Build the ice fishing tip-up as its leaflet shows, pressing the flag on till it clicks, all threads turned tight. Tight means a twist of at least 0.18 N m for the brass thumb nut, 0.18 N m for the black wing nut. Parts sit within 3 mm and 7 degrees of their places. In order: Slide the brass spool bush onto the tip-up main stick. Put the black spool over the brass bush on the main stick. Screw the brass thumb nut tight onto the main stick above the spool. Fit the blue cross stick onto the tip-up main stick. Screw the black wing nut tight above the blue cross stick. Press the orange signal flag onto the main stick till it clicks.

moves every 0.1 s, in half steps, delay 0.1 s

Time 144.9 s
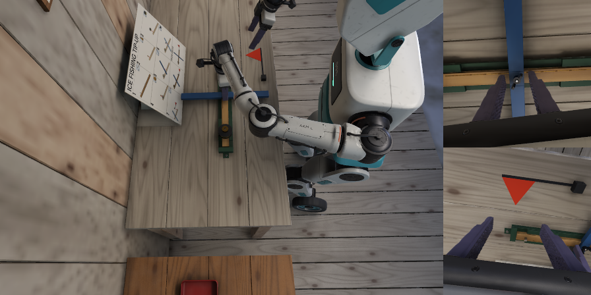C567 R522740477466594500500500400089e603679524 L492760420500600500480499598043e524692351

L500502500500402500500
L500500500499402498500e501496504
L500500500499404498500
L500498500500404500500
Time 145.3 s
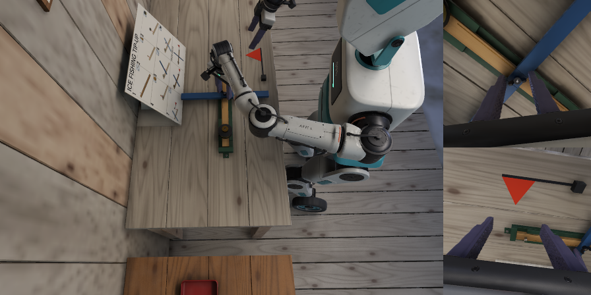C567 R522740477466594500500500400089e603679524 L492760420500600500418500558043e524693351

L500500500500404500500
L500500500500410500500
L500500500500444500500
L500500500
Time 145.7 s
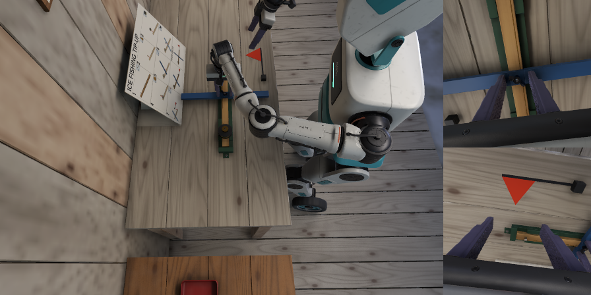C567 R522740477466594500500500400089e603679524 L492760420500600500400500494043e524694351

hold
L500500500500500500460
L500500500500500500460
L500500500500500500460
hold
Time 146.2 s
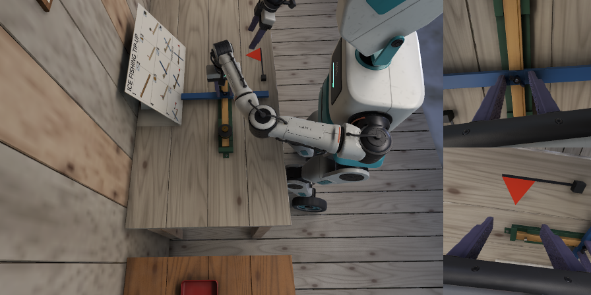C567 R522740477466594500500500400089e603679524 L492760420500600500400500490043e524694351

L500500500500500500460
hold
hold
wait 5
L500500500500536500500
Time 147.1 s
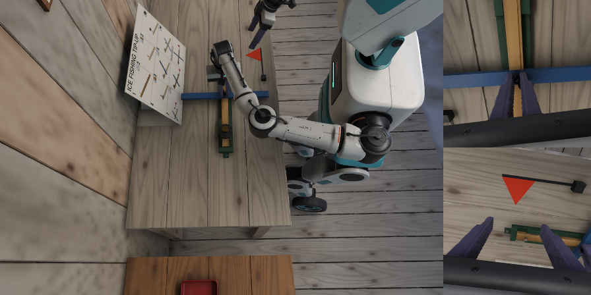C567 R522740477466594500500500400089e603679524 L492760420500600500400500490012e524694351

L500500500500570500500e500492500
L500500500500582500500
L500500500500582500500
L500500500498582501500
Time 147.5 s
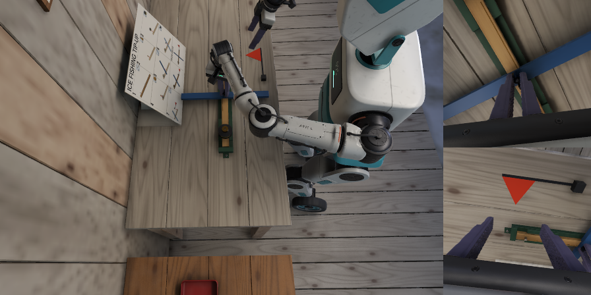C567 R522740477466594500500500400089e603678524 L492760420500600500408500540012e524693351

L500500500498582501500
L500500500500582500500
L500500500500578500500e500496497
L500500500500550500500
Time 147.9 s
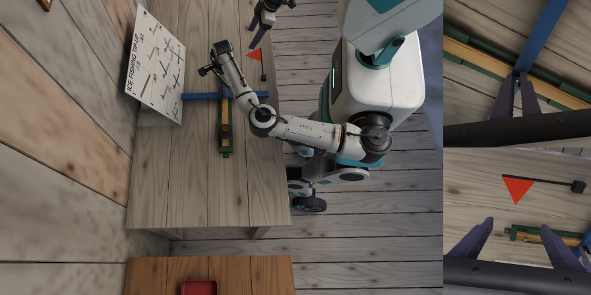C567 R522740477466594500500500400089e603679524 L492760420500600500447500585012e524693352

hold
hold
hold
L500500500501504502534
hold
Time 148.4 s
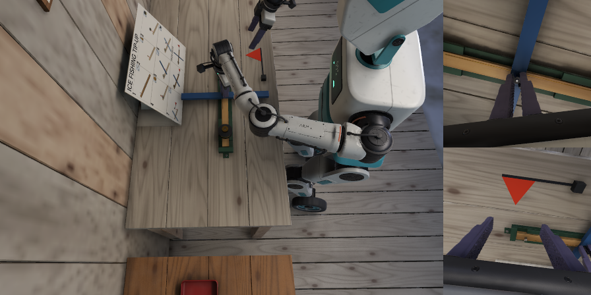C567 R522740477466594500500500400089e603678524 L493760420500600500459500591012e524693352

L500500500500502500500
hold
hold
hold
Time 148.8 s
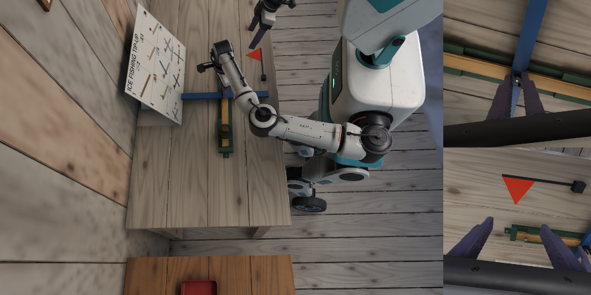C567 R522740477466594500500500400089e603678524 L493760420500600500460500592029e524693352

hold
hold
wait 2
R509502481499526496461
R519506462499554488500
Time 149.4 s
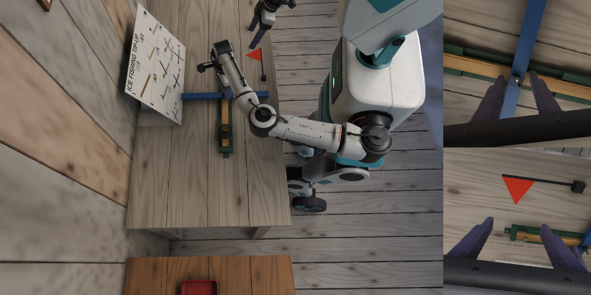C567 R522740477466594500500500400089e603678524 L493760420500600500460500592046e524693352

R526512444496572484500
R531518433492586481500
R533522427487596482500e410470454
R533524422484598484500
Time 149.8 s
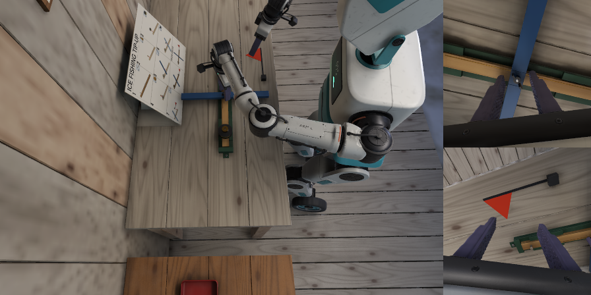C567 R527743466480597512450500413068e586673518 L493760420500600500460500592046e524693352

R533528422481598487500
R529534425479596491500
R521534443481578494500e478508486
R513530466486556498500e493510497
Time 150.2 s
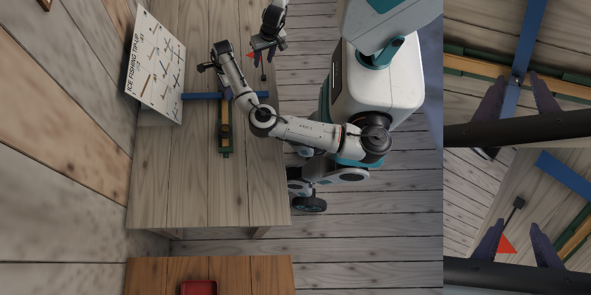C567 R534749449498600507404500471050e572671510 L493760420500600500460500592046e524693352

R506520484492532499500
R501510494496514501500
R499504498
hold
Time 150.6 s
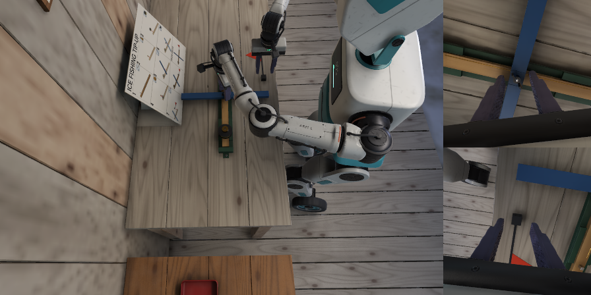C567 R536754444500600500400500499050e571673509 L493760420500600500460500592046e524693352

R500500500500500500500
hold
hold
R501522504500498500500
R502546506
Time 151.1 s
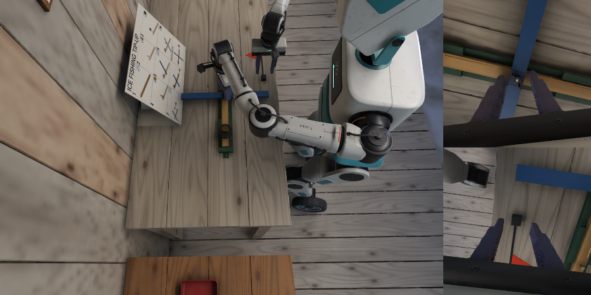C567 R536755444499600500400499499050e571673509 L493760420500600500460500592046e524693352

R502554503
R500548500
R500534500
R500522500
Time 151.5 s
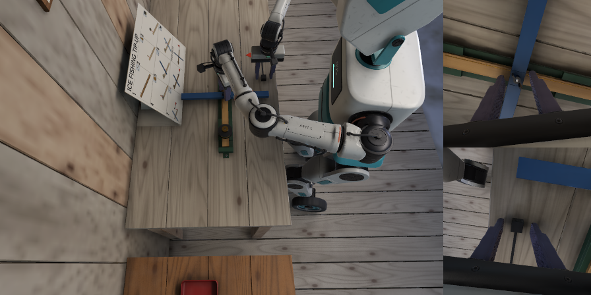C567 R536766445500600500400500498050e569678509 L493760420500600500460500592046e524693352

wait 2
R500500500
R500500500500500500460
R500500500500500500460
R500500500500500500460
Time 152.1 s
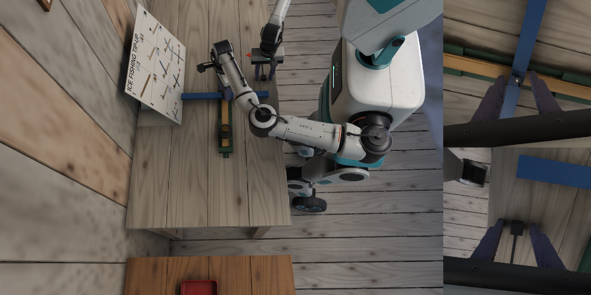C567 R536768445500600500400500498050e569680509 L493760420500600500460500592046e524693352

hold
R500500500500500500469
hold
hold
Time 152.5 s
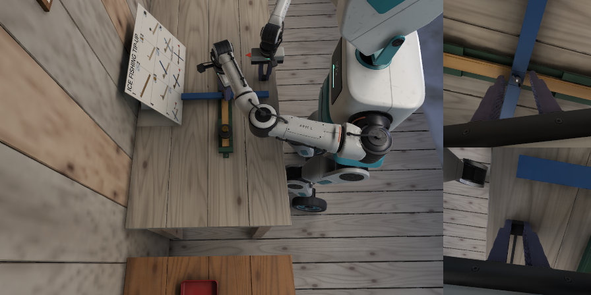C567 R536768445500600500400500498021e569680509 L493760420500600500460500592046e524693352

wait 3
R497472502 L499474498
R489446508e511468502 L499446496
R465438523e511468502 L509428479e491460474
R436444538 L518426457e487458451
